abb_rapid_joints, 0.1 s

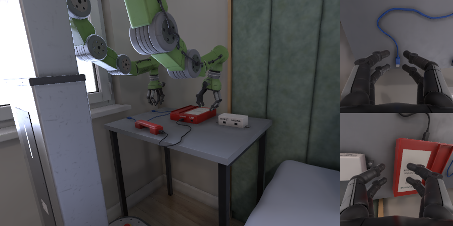R joints -5 14 35 54 148 128 46, 570 -89 800, -3 24 -97, -11 96 24, 46, tips 19 -31 147, 18 31 147, -18 31 146, -18 -31 147. L joints 13 22 32 43 41 -120 26, 597 311 784, 0 -1 -100, -100 5 0, 28, tips 18 22 147, 18 -22 146, -18 -22 146, -18 22 147. Torso joints 676. Base. Camera -277 -592 1007, 72 65 -23, 66 -75 -7
T_ROB_R: MoveAbsJ [-5.5,14.0,34.6,53.9,148.5,128.3,46.3], vmax, fine, tool0;
T_ROB_R: g_MoveTo 46.1;
T_ROB_R: Set_thumb [18.7,-31.2,146.8];
T_ROB_R: Set_index [18.4,30.9,146.6];
T_ROB_R: Set_middle [-18.4,31.2,146.5];
T_ROB_R: Set_ring [-18.4,-30.8,146.8];
T_ROB_L: MoveAbsJ [12.5,22.3,31.7,42.9,41.1,-119.8,25.6], vmax, fine, tool0;
T_ROB_L: g_MoveTo 28.0;
T_ROB_L: Set_thumb [18.4,22.0,146.6];
T_ROB_L: Set_index [18.4,-22.0,146.5];
T_ROB_L: Set_middle [-18.4,-22.0,146.5];
T_ROB_L: Set_ring [-18.4,22.2,146.7];
Set_torso [675.5];
Set_base [0.0,0.0,0.0];

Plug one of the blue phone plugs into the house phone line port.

T_ROB_R: g_MoveTo 46.6;
T_ROB_R: Set_thumb [18.7,-31.8,147.1];
T_ROB_R: Set_index [18.4,31.5,147.0];
T_ROB_R: Set_middle [-18.4,31.5,146.6];
T_ROB_R: Set_ring [-18.4,-30.5,146.8];
T_ROB_L: MoveAbsJ [13.5,22.7,30.5,43.0,39.8,-118.0,23.6], vmax, fine, tool0;
T_ROB_L: g_MoveTo 27.7;
T_ROB_L: Set_thumb [18.4,22.2,146.8];
T_ROB_L: Set_index [18.4,-21.6,146.5];
T_ROB_L: Set_middle [-18.4,-22.4,146.6];
T_ROB_L: Set_ring [-18.4,22.4,146.4];
Set_base [0.2,0.0,0.0];
